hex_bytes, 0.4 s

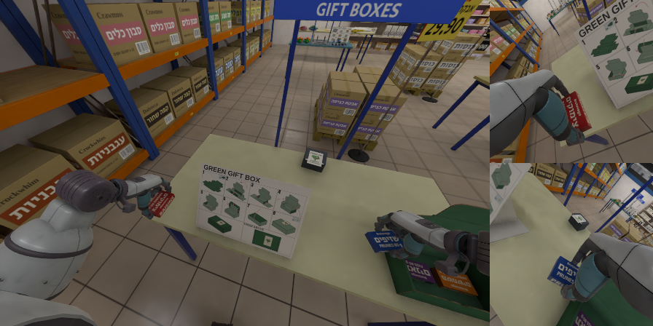R 466 557 200, 0 100 1, -7 -1 100, 35, tips 22 19 153, 22 94 155, 8 56 79. L -325 546 336, 0 100 0, -28 0 -96, 62, tips 21 -2 153, 21 -113 154, 9 -55 78. Base. Head 8 45. Camera 1498, 0 71 71, 100 0 0

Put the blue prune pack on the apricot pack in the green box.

800800800800800800D498008008008008008008008008008008008008008008009AA8008008008008008008008008006B9575786800800
